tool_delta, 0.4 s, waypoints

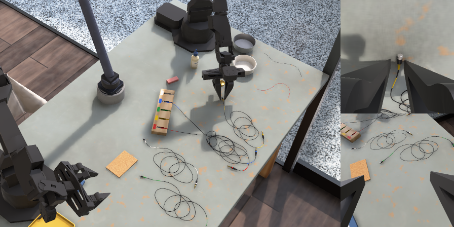R -127 1138 690, 64 62 46, 54 7 -84, 66. L 263 1323 1189, 8 89 -45, 99 -1 14, 14. Camera 1338, 4 77 64, 100 -5 0

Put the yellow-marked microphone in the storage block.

R500500500500500500500 L500499500500500500495
